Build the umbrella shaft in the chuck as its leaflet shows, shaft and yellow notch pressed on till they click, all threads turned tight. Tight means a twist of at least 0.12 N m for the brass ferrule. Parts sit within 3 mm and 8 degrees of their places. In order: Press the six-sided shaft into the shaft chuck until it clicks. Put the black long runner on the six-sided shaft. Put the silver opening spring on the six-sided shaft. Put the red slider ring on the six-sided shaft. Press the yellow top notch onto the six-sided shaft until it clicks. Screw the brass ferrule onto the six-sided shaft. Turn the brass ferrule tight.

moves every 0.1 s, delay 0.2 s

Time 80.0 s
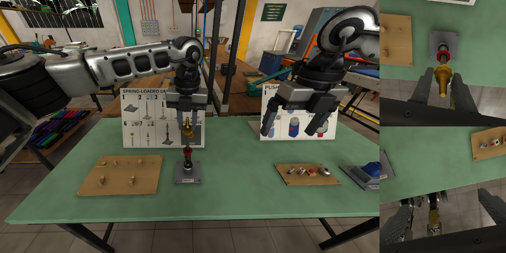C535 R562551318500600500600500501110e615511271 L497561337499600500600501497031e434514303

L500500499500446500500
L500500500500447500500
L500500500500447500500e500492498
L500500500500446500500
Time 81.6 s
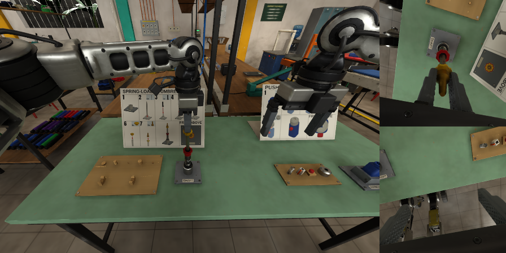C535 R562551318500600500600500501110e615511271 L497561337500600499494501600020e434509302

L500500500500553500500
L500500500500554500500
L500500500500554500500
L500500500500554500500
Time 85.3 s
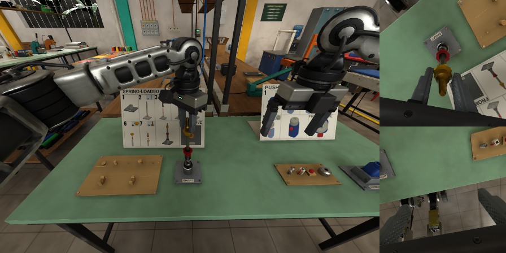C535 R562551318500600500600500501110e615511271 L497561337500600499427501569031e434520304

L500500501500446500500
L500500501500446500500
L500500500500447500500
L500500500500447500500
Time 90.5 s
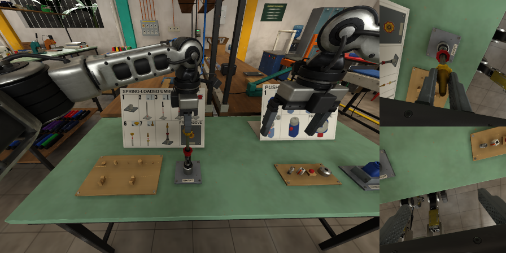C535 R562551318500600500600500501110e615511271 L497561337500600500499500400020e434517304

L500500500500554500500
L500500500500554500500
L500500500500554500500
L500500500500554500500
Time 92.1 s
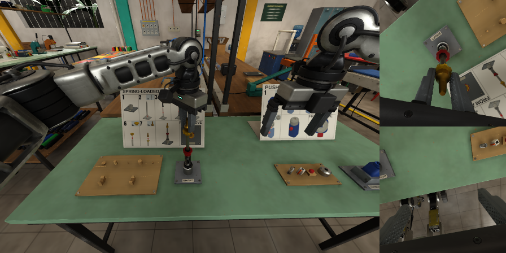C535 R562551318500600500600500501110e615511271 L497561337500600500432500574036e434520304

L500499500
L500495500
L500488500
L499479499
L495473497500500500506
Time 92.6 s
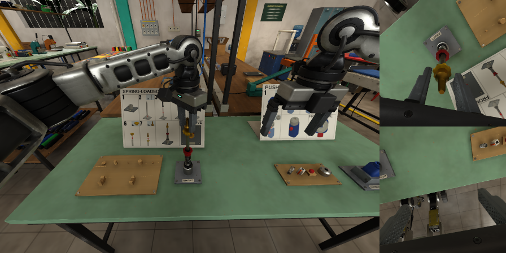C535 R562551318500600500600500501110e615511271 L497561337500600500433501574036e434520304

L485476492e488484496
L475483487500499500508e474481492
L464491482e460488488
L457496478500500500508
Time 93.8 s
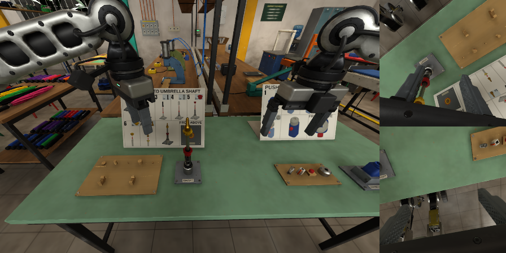C535 R562551318500600500600500501110e615511271 L467548321500600500432500574058e404513292

hold
hold
hold
hold
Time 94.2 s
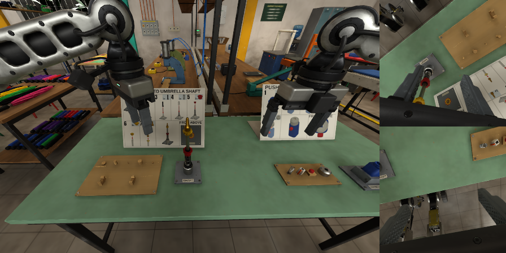C535 R562551318500600500600500501110e615511271 L467548321501600499432501574061e404513292

hold
hold
hold
hold
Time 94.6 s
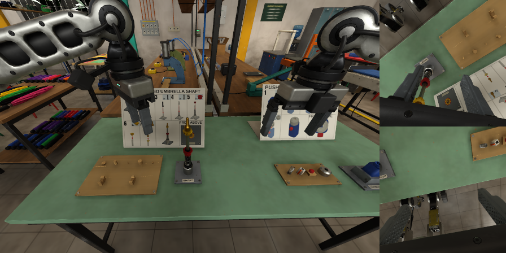C535 R562551318500600500600500501110e615511271 L467548321500600499432501574061e404513293

done
